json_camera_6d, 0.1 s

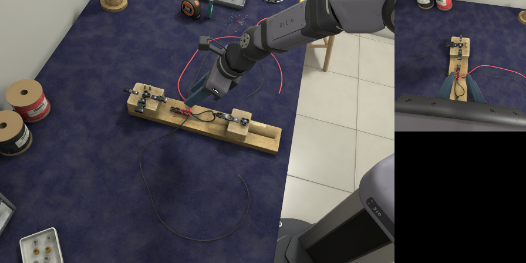R -11 -96 940, -49 32 81, 34 -79 51, 36. Camera 853, 7 -52 -85
{"arm": {"position": [-0.011, -0.096, 0.940], "rotation": [-0.802, -0.526, -0.283, 0.335, -0.789, 0.515], "gripper": 0.036}}

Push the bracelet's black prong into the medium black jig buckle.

{"arm": {"position": [-0.015, -0.093, 0.944], "rotation": [-0.805, -0.521, -0.283, 0.332, -0.791, 0.513], "gripper": 0.036}}
